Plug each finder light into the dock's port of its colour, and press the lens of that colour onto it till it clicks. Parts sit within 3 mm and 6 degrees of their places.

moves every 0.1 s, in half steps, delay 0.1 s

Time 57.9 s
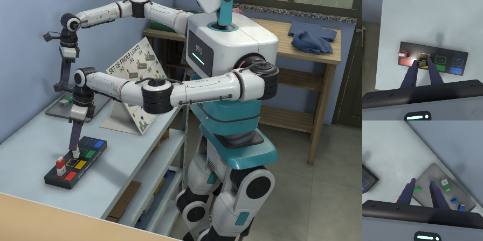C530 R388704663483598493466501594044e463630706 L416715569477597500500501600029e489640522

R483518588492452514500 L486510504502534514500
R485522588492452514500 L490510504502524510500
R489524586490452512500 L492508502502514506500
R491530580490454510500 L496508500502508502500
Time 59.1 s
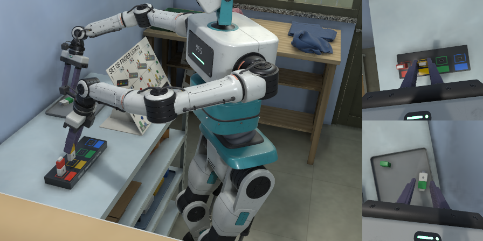C530 R382728695478593469419500559044e469641712 L412719570467594510530500595029e491644516

hold
hold
R500500500 L500506502
L500512502
L500514502
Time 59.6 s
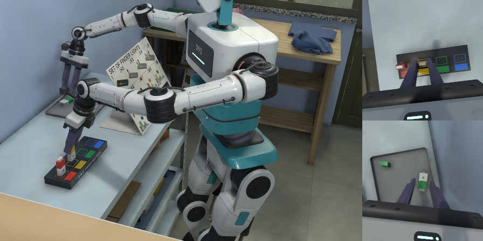C530 R383728695478593470419500559044e469641712 L412720571467594510530500595029e491644516

L498512500
L498512500
L500516500
L500522500
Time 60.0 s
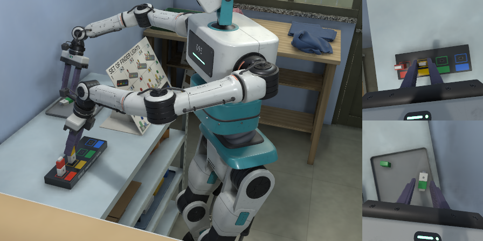C530 R383728695478593470419500559044e469641712 L412721571468594510530500595029e491645517

L500528500500502500500
L500528500
L500518500
L500512500
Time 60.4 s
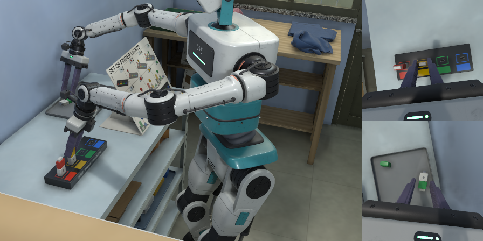C530 R383727695478593470419500559044e468641712 L412723571467594511531500595029e491646517

L500506500500500500500
L500504500
hold
hold
L500504500500500500517
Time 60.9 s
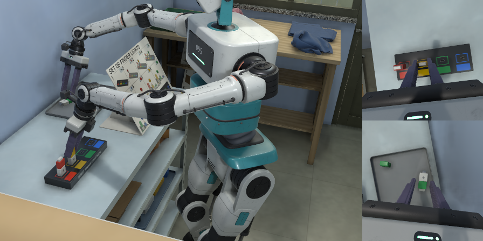C530 R383728695478593470419500559044e469641712 L412723571467594511531500595029e491646517

hold
hold
hold
hold
hold
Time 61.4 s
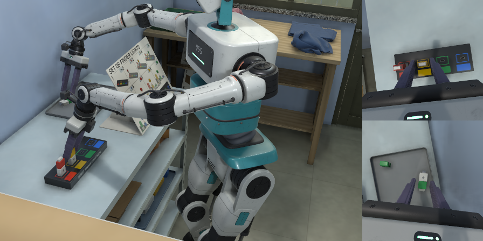C530 R383728695478593470419500559044e469641712 L412724571467594511531500595046e492646517

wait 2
R500508504500498500500 L500490500
R500518508500496500500 L500478500
R500530506500496500500 L498466500
R500536504 L498460500
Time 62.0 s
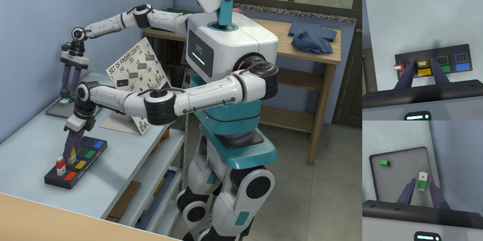C530 R382730696479593469418500558044e468642711 L412721571467594511531500595046e492645516

R502536502 L500464500
R500528500 L500474500
R498520500 L500488500
R500514498
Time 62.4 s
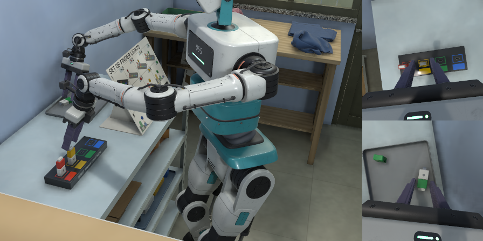C530 R383737696479593469418500557044e466646708 L412714571467594511531500595046e491641515

hold
hold
R500500502
R500500502500500500474
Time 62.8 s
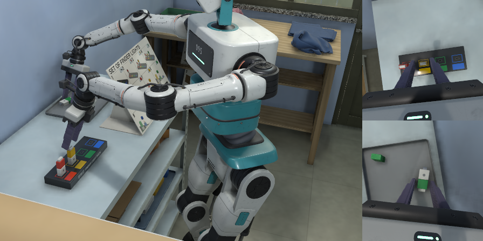C530 R383738696479593469418500557044e466647708 L412714571467594511531500595046e491641515

hold
hold
hold
hold
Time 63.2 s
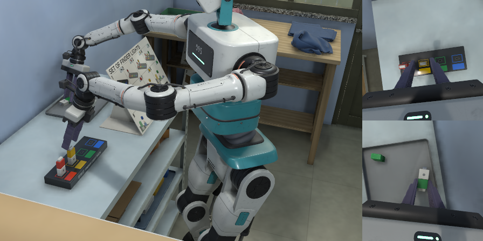C530 R383738696479593469418500557029e466647708 L412714571467594511531500595046e491641515

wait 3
R500482500 L512492492500496500500
R500460500 L524482482500490500500
R500434500 L538474468500484500500
R500422494502498498500 L553468457500478500500
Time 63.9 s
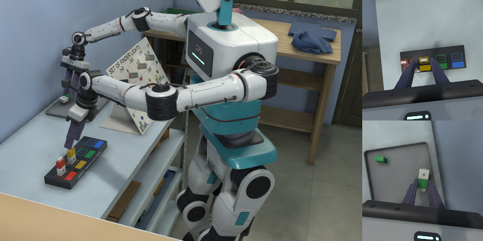C530 R383733696479593469418500557029e467645709 L416711568466594509526500597046e492640512

R504432470510486494500e492464500 L567462445500474498500
R507450446520472488500 L577456439500470498500
R509468428528464484500 L581456435500468498500
R511484422532460484500 L583456435500466498500
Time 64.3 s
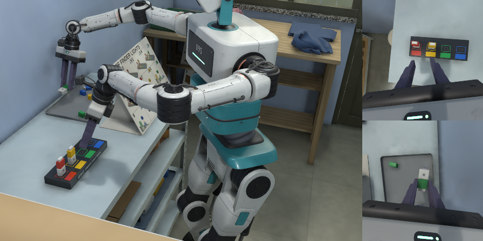C530 R383719688488597477411500545029e466637709 L431702556465594502506500600046e500633498

R513492420532458488500 L583454435500466498500
R515496420534458492500 L583454435500466498500
R517498420534458494500 L583454435500466498500
R519498418534460496500e467478438 L581454437500468498500
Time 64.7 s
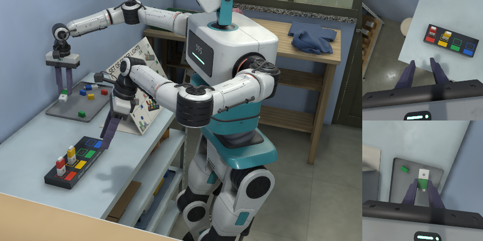C530 R386718673499600497402500518029e457634698 L446694543465594494483500599046e512627485

R521500418534460498500 L573460443500472496500
R521498420534460500500 L563466451500474496500
R523500420534460504500 L551472461500480498500e540482481
R525500418532460506500 L536478470500486498500e534480484
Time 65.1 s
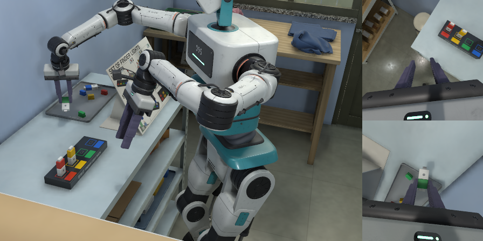C530 R391717653496596526401500484029e449630683 L464684530468594487460499592046e525623476

R527500418530460510500 L524486480500490498500e520488492
R527500418530460512500 L516492488500494498500e510500496
R529500418530460514500 Le504502498
R531500416530460516500
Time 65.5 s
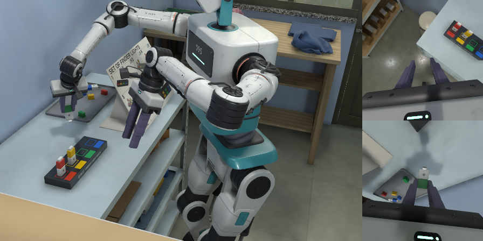C530 R397717635477587544411499454029e445628668 L469681526469594485455499589046e530621474

R533502416528462518500 L500500500
R533502416526462520500
R535500416524460522500
R537500416522460524500
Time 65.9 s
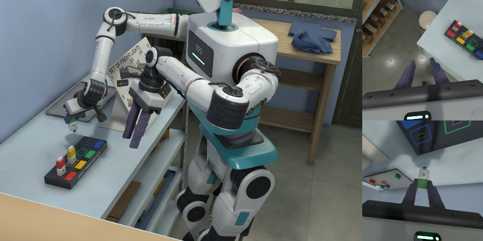C530 R404717616450571550429500430029e445628648 L469681526470594485455500589046e531621473

R539500417520460526500
R539500417518462526500 L500500500500498500500
R537500422516466526500
R531502434512470522500
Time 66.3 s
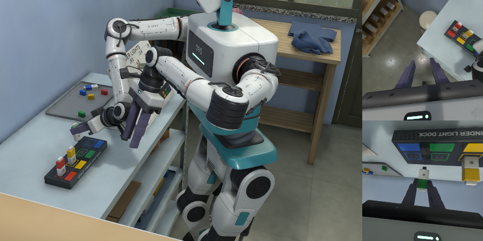C530 R412717598424551541452500412029e449632628 L469681526470594485454500589046e530621474

R525502448508476518500
R518502462506482514500
R512502476504488508500
R506504488500494504500
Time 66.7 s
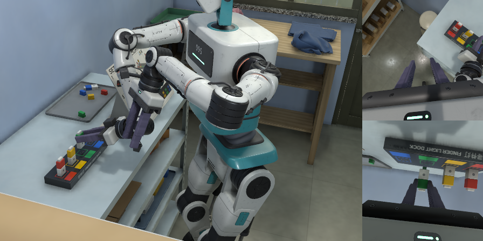C530 R417718588413538530468500405029e455637616 L469681526470594485454500589046e530621474

R502506496
hold
hold
hold
R502504502502500500500
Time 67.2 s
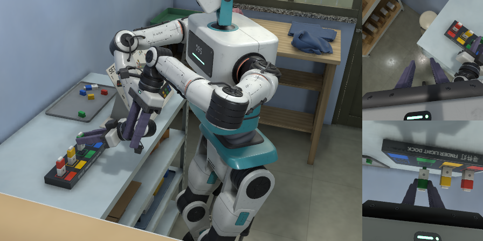C530 R418718587412538528469499405029e456638614 L469681526470594485454500589046e530621474

R502510502
R500512500
R500512500
R500512500
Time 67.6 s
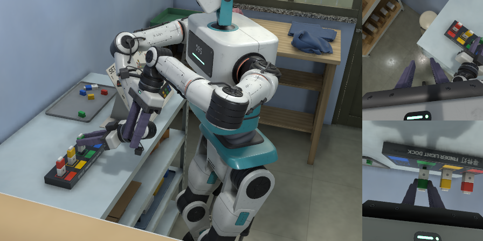C530 R418720587412537529469500405029e456640614 L469681526470594485454500589046e530621474

R500516500500498498500
R500522500
R500526502
R500524502
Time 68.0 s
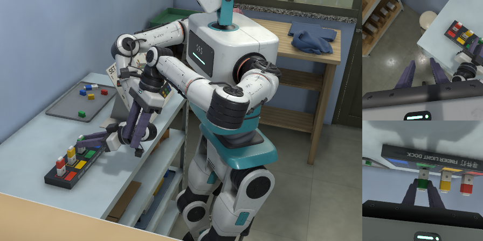C530 R418722587411536528470500405029e457641613 L469681526470594485454500589046e530621474

R500516502500500496500
R500510502
R500504502
R500502502
hold
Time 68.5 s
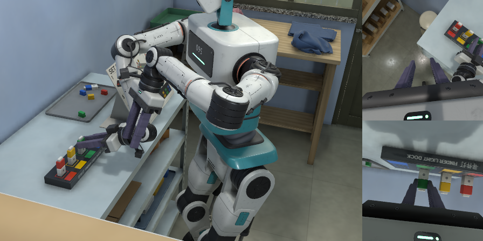C530 R418723587411537528470500405029e457642613 L469681526470594485454500589046e530621474

hold
R500502500500500498517
hold
hold
hold
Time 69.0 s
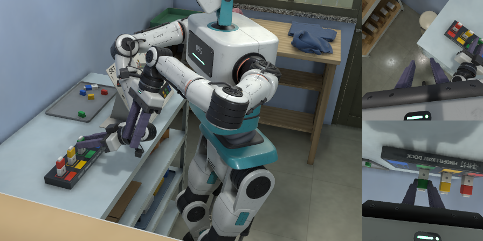C530 R418723587412538528470500405035e457641613 L469681526470594485454500589046e530621474

hold
hold
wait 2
R500482500 L492500506502496494504
R498464504500502500500 L482500516506490488500
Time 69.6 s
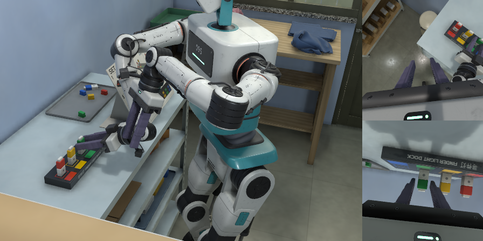C530 R418723587412538528470500405046e457641614 L469681526470594485454500589046e530621474

R490458520500508496500 L472500524512482480500
R477464540498518492500 L466500530516476474500
R463478566494528488500 L458502537522470470500
R453490585492536484495 L449502545528466466500
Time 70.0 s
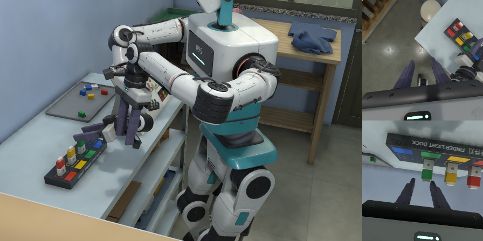C530 R416715591415541533464501407046e454634618 L463681531485598490443500582050e520620479

R451496595490542482500 L445500547532464466500
R453498595488542482500 L445500545534462468500
R457498593486542482500 L445500545536462472500
R461498593484542484500 L443500547538462474500
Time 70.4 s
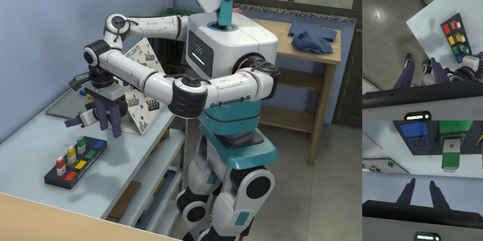C530 R406713611434554552438501421041e447629634 L452681541511598513423500564050e507624491

R463498594482542486500 L443502547540462479500
R467498596482542488500 L443504545542462483500
R469498594482544488500 L449506539538466486500
R473500592480544490500 L460510533532472488500
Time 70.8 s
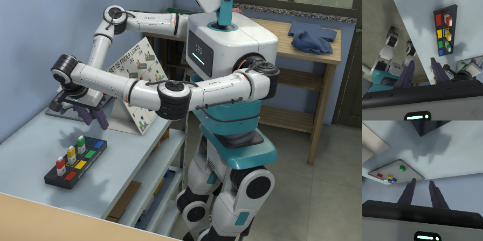C530 R397713632460568562416500445041e444627651 L440681551520586547408500539050e498632501

R477500592478542492500 L474522522522482494500
R479500592478542494500 L488536510510490498500
R483500592478544494500 L496532502
R487502590478544496500 L500522498
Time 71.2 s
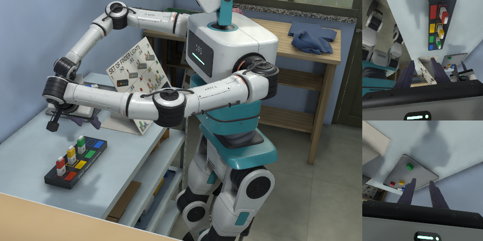C530 R392713650483578560404500472041e445628666 L434685556518576563404500526050e497639504

R491500590478544500500 L500512498
R493500590478544502500
R497500590476546504500 L500500500
R501500588476546506500
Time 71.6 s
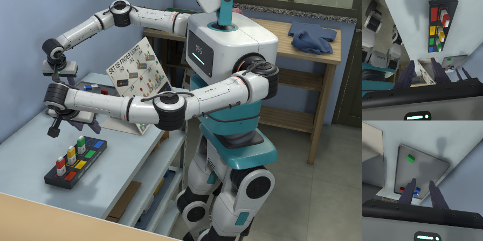C530 R390713672505589545400501510041e448630679 L434689556517575563403500525050e497641503

R505500586478544508500
R509500584480544508500
R513500586480546510500
R517500584480546514500
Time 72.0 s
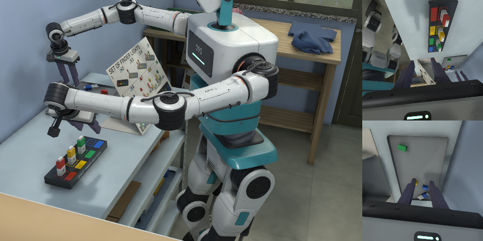C530 R390713689512595528408500539041e453631692 L434689556517576563403500525050e497641503

R521502582480546516500
R525502582482546516500
R529504580484546518500
R533506578486546520500
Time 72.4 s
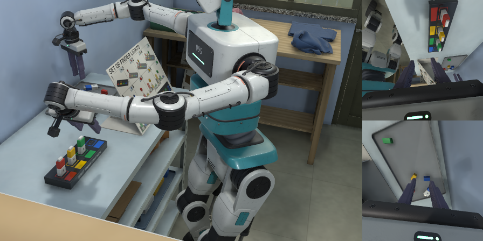C530 R395713710508599507430501572041e464632707 L434689556517576563403500525050e497641503

R537506576486546522500
R537510572488544522500
R531530554492534516500
R520548532496520508500
